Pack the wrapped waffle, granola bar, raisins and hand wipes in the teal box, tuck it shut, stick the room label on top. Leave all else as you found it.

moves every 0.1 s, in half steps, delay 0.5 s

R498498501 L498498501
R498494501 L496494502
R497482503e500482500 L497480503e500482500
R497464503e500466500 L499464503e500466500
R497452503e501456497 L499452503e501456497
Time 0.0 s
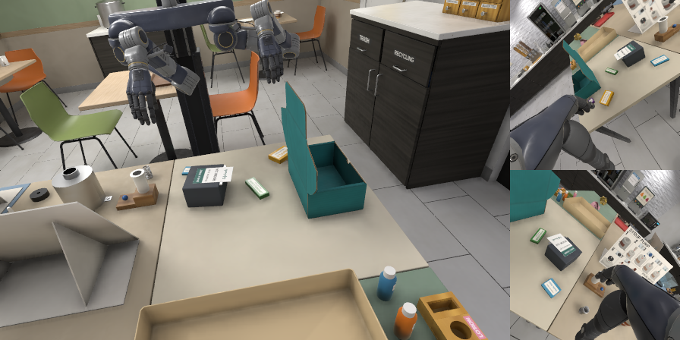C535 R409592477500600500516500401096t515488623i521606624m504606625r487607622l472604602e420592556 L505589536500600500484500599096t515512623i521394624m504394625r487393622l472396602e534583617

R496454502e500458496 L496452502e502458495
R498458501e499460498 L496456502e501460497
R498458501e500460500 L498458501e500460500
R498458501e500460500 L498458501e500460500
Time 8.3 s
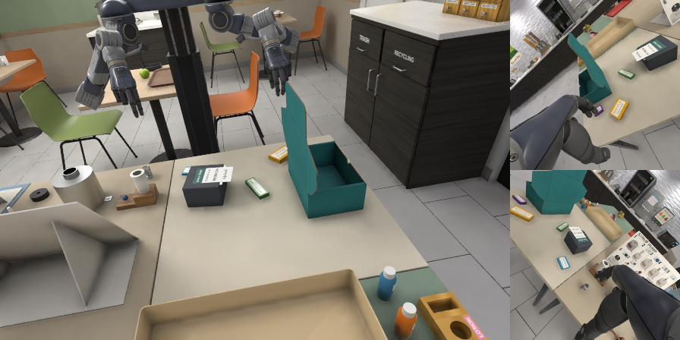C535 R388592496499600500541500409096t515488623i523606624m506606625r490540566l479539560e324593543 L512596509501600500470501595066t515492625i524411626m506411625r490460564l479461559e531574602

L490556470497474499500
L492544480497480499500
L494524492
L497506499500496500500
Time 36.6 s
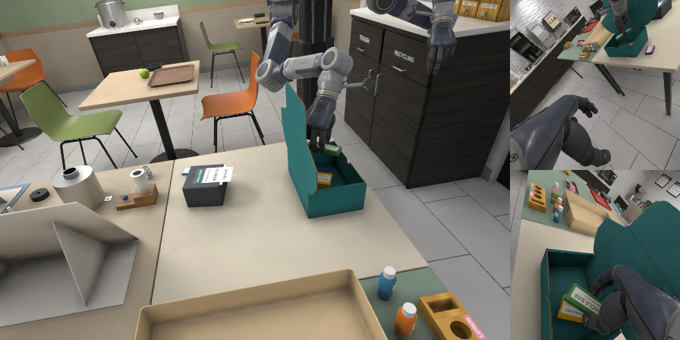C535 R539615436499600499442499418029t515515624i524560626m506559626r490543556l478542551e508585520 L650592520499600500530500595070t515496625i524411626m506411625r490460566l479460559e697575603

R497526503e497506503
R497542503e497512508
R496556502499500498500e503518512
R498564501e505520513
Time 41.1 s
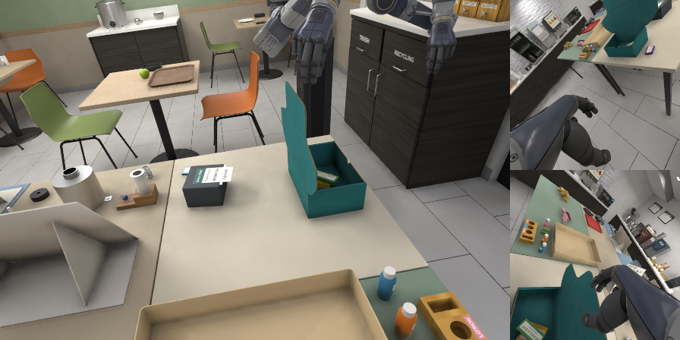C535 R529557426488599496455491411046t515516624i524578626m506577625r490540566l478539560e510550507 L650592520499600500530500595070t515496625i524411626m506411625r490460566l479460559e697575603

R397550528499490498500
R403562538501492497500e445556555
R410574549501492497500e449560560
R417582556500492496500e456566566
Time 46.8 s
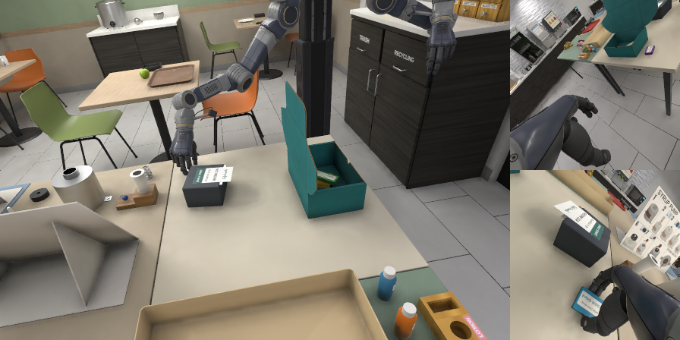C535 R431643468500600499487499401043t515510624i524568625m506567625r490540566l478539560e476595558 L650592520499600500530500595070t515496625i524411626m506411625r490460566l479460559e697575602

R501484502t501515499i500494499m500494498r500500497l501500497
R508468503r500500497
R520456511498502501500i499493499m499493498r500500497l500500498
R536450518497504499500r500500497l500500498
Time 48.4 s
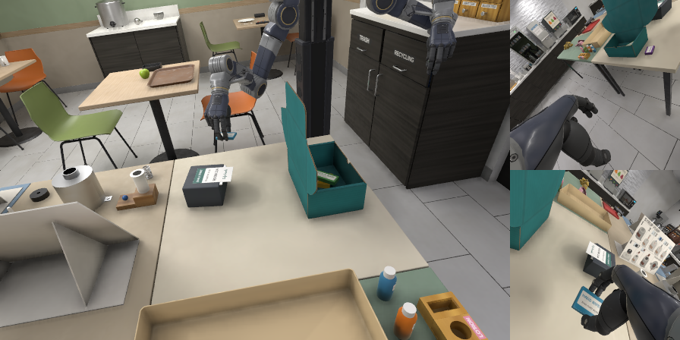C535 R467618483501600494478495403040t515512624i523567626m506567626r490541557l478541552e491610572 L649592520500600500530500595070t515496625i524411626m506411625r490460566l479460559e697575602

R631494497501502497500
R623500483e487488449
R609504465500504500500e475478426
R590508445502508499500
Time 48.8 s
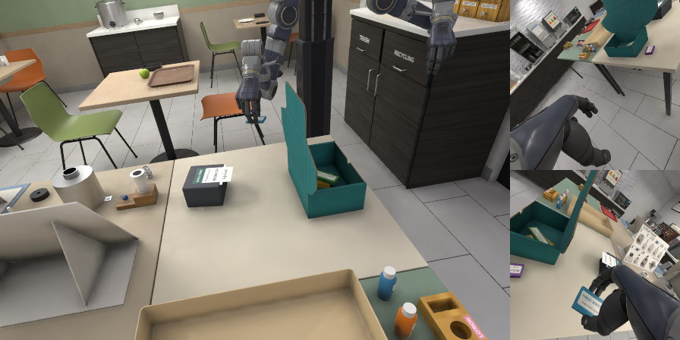C535 R491611491502600492473493404040t515512624i523567626m506567626r490543556l478542551e503615575 L650592520499600500530500595070t515496625i524411626m506411625r490460566l479460559e697575602

R569510428502512499500
R547510411502516499500
R527510393503520501500
R509510381503522501500e513446408
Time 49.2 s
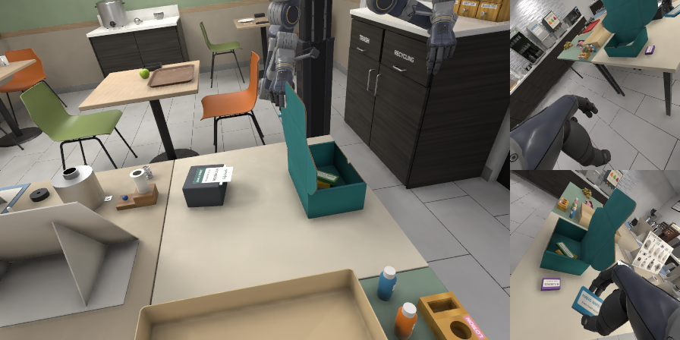C535 R523609490503600493471494405040t515512624i523567626m506567626r490543556l478542551e505615568 L650592520499600500530500595070t515496625i524411626m506411625r490460566l479460559e697575602

R495510379503522501500e517442415
R487510386504522498500e524444427
R488508403502518499500e527450441
R489506422500514500500e526456452
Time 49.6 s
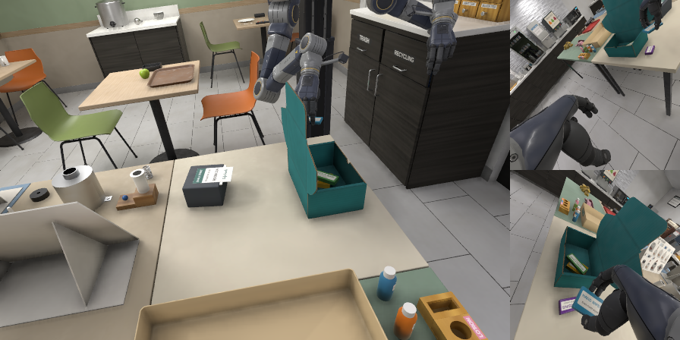C535 R539611475502600494462495408040t515512624i523567626m506567626r490543556l478542551e503608547 L650592520499600500530500595070t515496625i524411626m506411625r490460566l479460559e697575602

R490506439500512500500
R492504460500508500500
hold
hold
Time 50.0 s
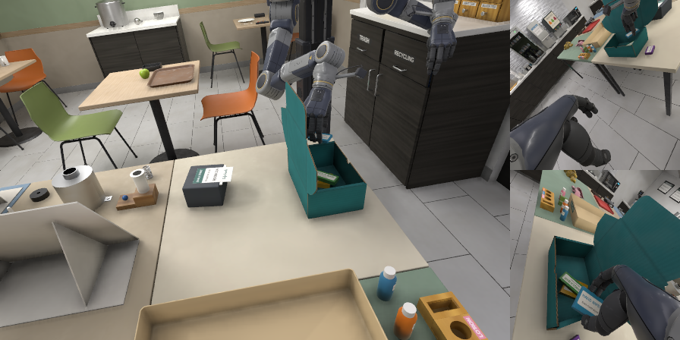C535 R540613449500600498447498415040t515512624i523567626m506567626r490543556l478542551e508596528 L650592520499600500530500595070t515496625i524411626m506411625r490460566l479460559e697575603

hold
R496500502
hold
R496510502
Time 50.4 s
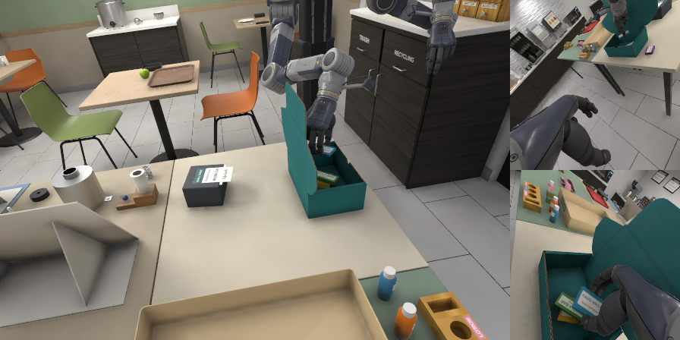C535 R539614436499600499440499420040t515512624i523567626m506567626r490543556l478542551e513587520 L650592520499600500530500595070t515496625i524411626m506411625r490460566l479460559e697575603

R496522500500502500500
R496536500
R497546499
R496554502
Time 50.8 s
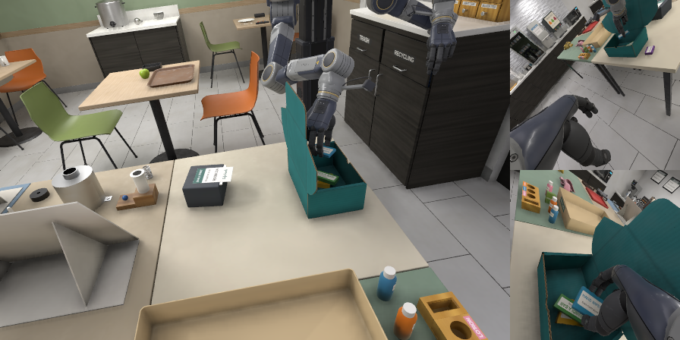C535 R538615435499600499440498420040t515512624i523567626m506567626r490543556l478542551e513587520 L650592520499600500530500595070t515496625i524411626m506411625r490460566l479460559e697575603

R496552502
R498544501
R499532503
R499522503
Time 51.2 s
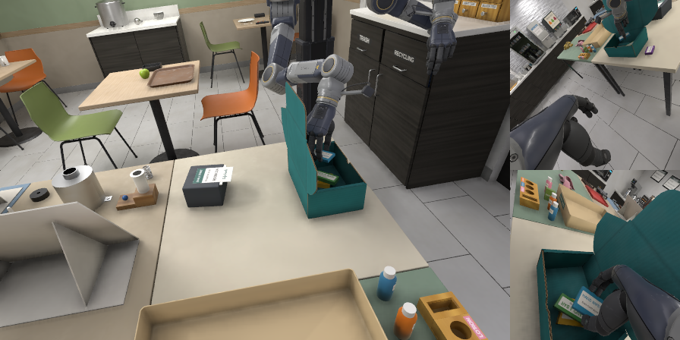C535 R538619434499600499439498421040t515512624i523567626m506567626r490543556l478542551e513589521 L650592520499600500530500595070t515496625i524411626m506411625r490460566l479460559e697575603

R499514503
hold
R498500501
hold
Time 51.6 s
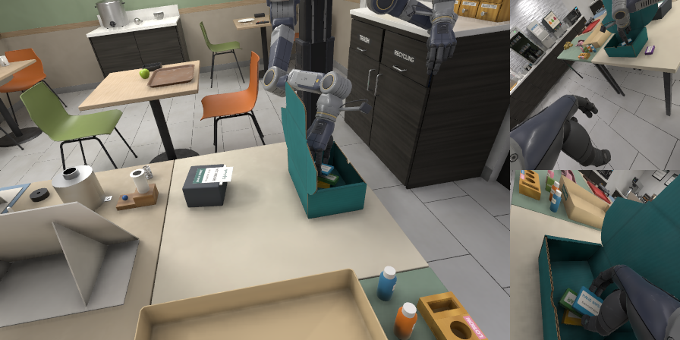C535 R537630434499600499439499421040t515512624i523567626m506567626r490543556l478542551e514592524 L650592520499600500530500595070t515496625i524411626m506411625r490460566l479460559e697575603

hold
hold
hold
hold
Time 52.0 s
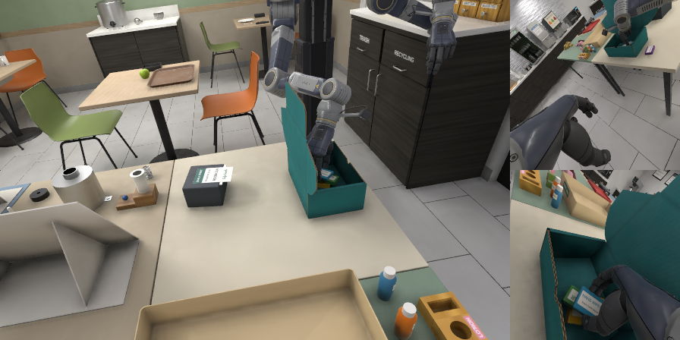C535 R537634434499600499439498421040t515512624i523567626m506567626r490543556l478542551e514593525 L650592520499600500530500595070t515496625i524411626m506411625r490460566l479460559e697575603

R497500503
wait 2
Rt500510499i500495499m500495498
Rt500503500i500498500m500498500
Rt500499500i500501500m500501500
Rt500498500i500502500m500502500
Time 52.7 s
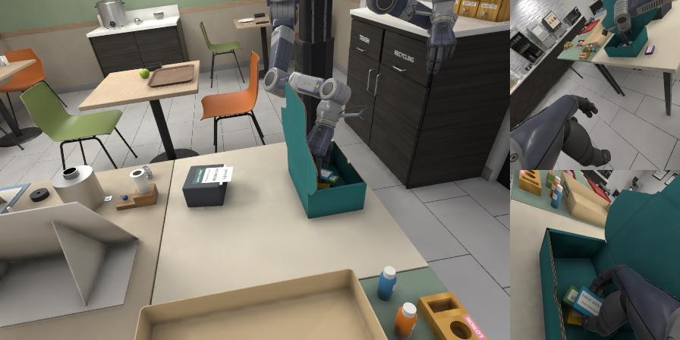C535 R537634434499600499439498421040t515512624i523567626m506567626r490543556l478542551e514593525 L650592520499600500530500595070t515496625i524411626m506411625r490460566l479460559e697575603

Rt500497500i500504500m500504500
Rt500496500i500504500m500504500
Rt500494500i500513500m500514500r500498504l501498502
R498498501t500498500r500499504l500499503
Rt500503500m500509499r500498507l500499504
Rt500506500l500499503
R499496503r500500504l501497504
R499480503r500500502l501498503
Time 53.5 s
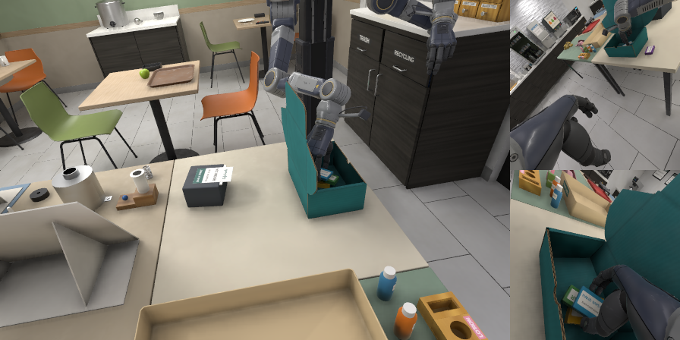C535 R537635434499600499439498421050t515507624i524572626m506572626r490543556l478542551e514594525 L650592520499600500530500595070t515496625i524411626m506411625r490460566l479460559e697575603

R499464503r500500502
R499454509500496500500l500500501e486488493
R500450520498490501500r500500501l500500501
R498446531498482501500
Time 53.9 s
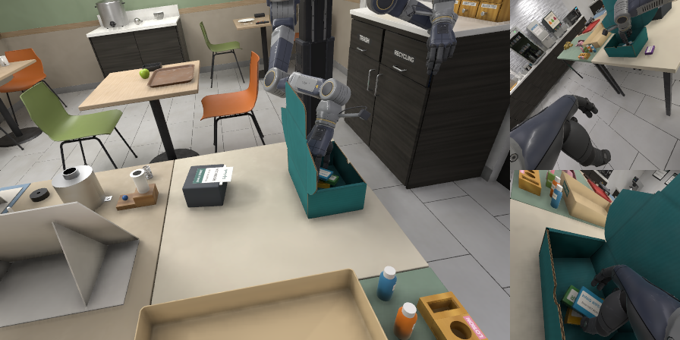C535 R537634434499600499439498421058t515509624i524582626m506583625r490540563l478540555e514594525 L650592520499600500530500595070t515496625i524411626m506411625r490460566l479460559e697575603

R497448545498474501500l500501501
R496454558496464502500
R499462570494456502500
R499472581494450500500
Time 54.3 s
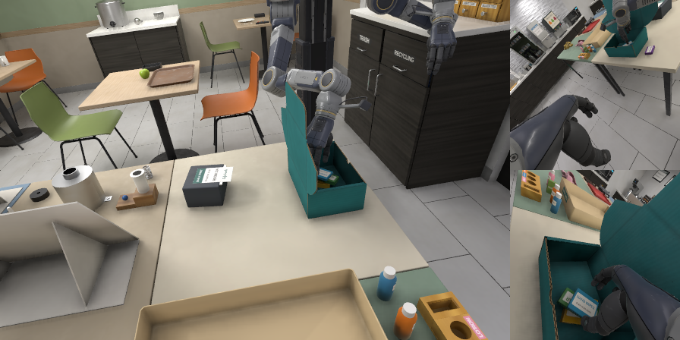C535 R537627435499600498441498419057t515511624i524582626m506583625r490540565l479538558e513592524 L650592520499600500530500595070t515496625i524411626m506411625r490460566l479460559e697575603

R499478585494444502500e460538575
R499480581494440502500e464528569
R502478573497440503500
R504474561499440503500
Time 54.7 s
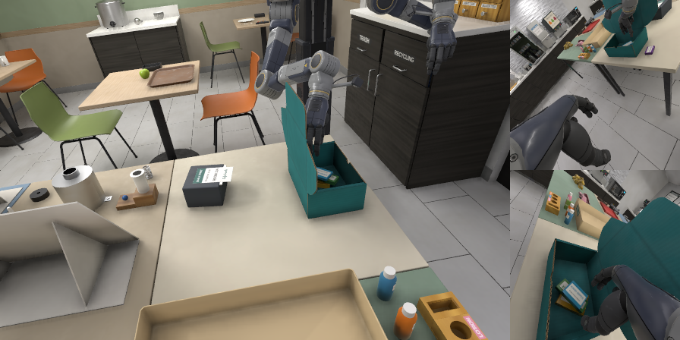C535 R537616446498600495461495408057t515511624i524582626m506583625r490541566l478539559e506596530 L650592520499600500530500595070t515496625i524411626m506411625r490460566l479460559e697575603

R505470554500440504500
R506464552502444504500
R507458553504450505500
R509458559508458503500
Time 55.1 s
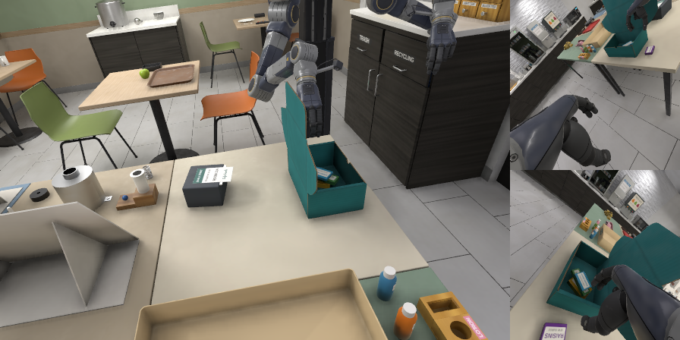C535 R537611463500599490502490401057t515511624i524582626m506583625r490541566l478539559e497604546 L650592520499600500530500595070t515496625i524411626m506411625r490460566l479460559e697575603

R511458563510464502500e473474483
R510462561510474502500e475474482
R509468557510482502500
R506474552511488500500
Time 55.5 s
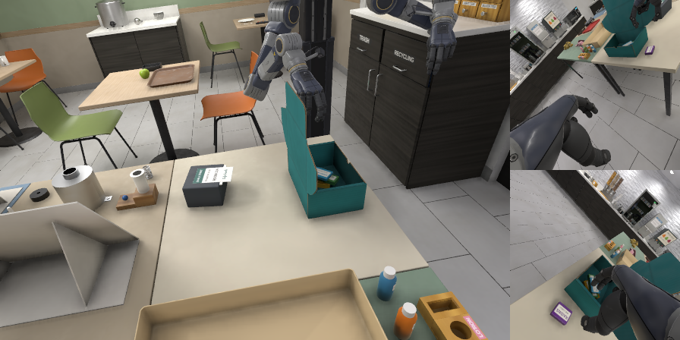C535 R539604475501599489544490411057t515511624i524582626m506583625r490541566l478539559e492605552 L650592520499600500530500595070t515496625i524411626m506411625r490460566l479460559e697575602

R505478543509494501500
R503488527
hold
R499500503502500499500
